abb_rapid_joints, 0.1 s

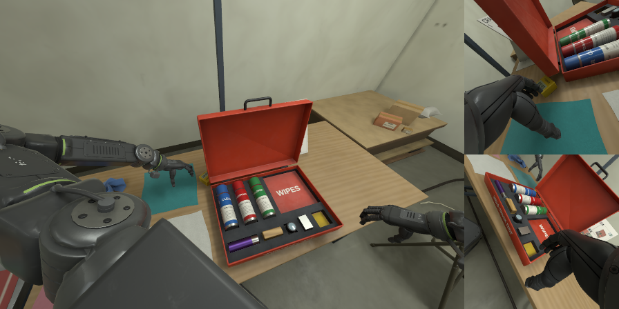R joints 50 54 -52 96 -84 70 130, 497 -210 161, 0 0 -100, 18 98 0, 60, tips 13 3 105, 18 75 106, 3 76 105, -11 76 102, -23 77 91. L joints 58 106 -101 111 129 -18 -44, 313 449 90, -7 -19 -98, -97 24 2, 74, tips 13 5 105, 18 -82 105, 3 -83 105, -10 -83 102, -24 -83 88. Torso joints 774. Base. Head 35 46. Camera 118 48 645, 57 40 -72, 58 -82 0
T_ROB_R: MoveAbsJ [49.8,54.4,-52.0,96.3,-83.8,70.4,129.9], vmax, fine, tool0;
T_ROB_R: g_MoveTo 59.5;
T_ROB_R: Set_thumb [12.7,3.2,104.6];
T_ROB_R: Set_index [17.9,75.0,105.8];
T_ROB_R: Set_middle [3.1,75.7,105.2];
T_ROB_R: Set_ring [-10.7,76.1,102.3];
T_ROB_R: Set_little [-22.8,77.4,90.8];
T_ROB_L: MoveAbsJ [57.8,106.4,-100.7,111.1,129.2,-18.5,-43.9], vmax, fine, tool0;
T_ROB_L: g_MoveTo 74.2;
T_ROB_L: Set_thumb [13.0,4.5,104.7];
T_ROB_L: Set_index [18.1,-82.0,105.0];
T_ROB_L: Set_middle [3.3,-82.5,105.3];
T_ROB_L: Set_ring [-10.3,-82.9,102.1];
T_ROB_L: Set_little [-23.8,-83.1,88.4];
Set_torso [773.6];
Set_base [0.0,0.0,0.0];
Set_head [35.4,45.7];

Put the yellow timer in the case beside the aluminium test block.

T_ROB_R: MoveAbsJ [49.8,54.3,-52.0,96.2,-83.8,70.4,129.9], vmax, fine, tool0;
T_ROB_R: g_MoveTo 59.7;
T_ROB_R: Set_thumb [12.8,3.7,104.5];
T_ROB_R: Set_index [17.2,74.7,105.8];
T_ROB_R: Set_middle [3.8,75.2,105.2];
T_ROB_R: Set_ring [-10.7,76.5,102.2];
T_ROB_R: Set_little [-22.8,77.4,91.0];
T_ROB_L: MoveAbsJ [52.3,100.3,-94.4,105.9,124.1,-16.1,-29.0], vmax, fine, tool0;
T_ROB_L: g_MoveTo 74.5;
T_ROB_L: Set_thumb [13.1,4.5,104.7];
T_ROB_L: Set_index [18.0,-82.2,105.0];
T_ROB_L: Set_middle [3.4,-83.1,105.2];
T_ROB_L: Set_ring [-10.3,-83.1,102.1];
T_ROB_L: Set_little [-23.2,-82.7,88.9];
